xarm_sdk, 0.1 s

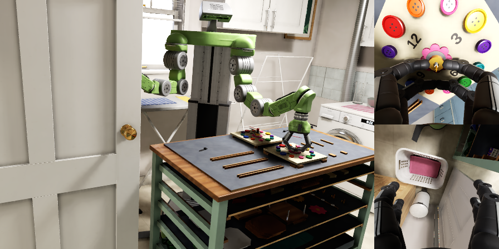R 477 -338 80, 0 0 -100, 49 87 0, 126, tips 18 -74 147, 18 74 147, -18 74 147, -18 -74 147. L 520 515 43, 7 0 -100, 8 100 0, 18, tips 19 16 130, 18 -18 130, -18 -6 126, -18 6 126. Base. Camera 1946 341 522, -94 -22 -27, -25 97 6
right.set_servo_cartesian([477.1, -338.3, 79.8, 180.0, 0.2, 150.5])
right.set_gripper_position(850)
right.move_thumb(18.4, -73.9, 146.6)
right.move_index(18.4, 73.7, 146.7)
right.move_middle(-18.4, 73.7, 146.7)
right.move_ring(-18.4, -73.8, 146.6)
left.set_servo_cartesian([520.0, 514.9, 43.3, 179.9, 4.0, 175.3])
left.set_gripper_position(124)
left.move_thumb(19.1, 16.1, 130.3)
left.move_index(18.4, -18.3, 130.4)
left.move_middle(-18.4, -6.4, 126.2)
left.move_ring(-18.4, 6.4, 126.1)
base.move(0.0, 0.0, 0.0)

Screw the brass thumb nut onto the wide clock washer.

right.set_servo_cartesian([477.1, -338.4, 79.8, 179.9, 0.1, 150.5])
right.move_thumb(18.4, -73.8, 146.7)
right.move_index(18.4, 73.6, 146.7)
right.move_middle(-18.4, 73.6, 146.7)
right.move_ring(-18.4, -73.7, 146.6)
left.set_servo_cartesian([517.6, 505.7, 43.2, 179.9, 4.0, 145.3])
left.set_gripper_position(25)
left.move_thumb(18.0, 2.7, 123.1)
left.move_index(17.4, 3.4, 117.4)
left.move_middle(-18.4, 2.9, 120.5)
left.move_ring(-18.4, -2.9, 120.5)
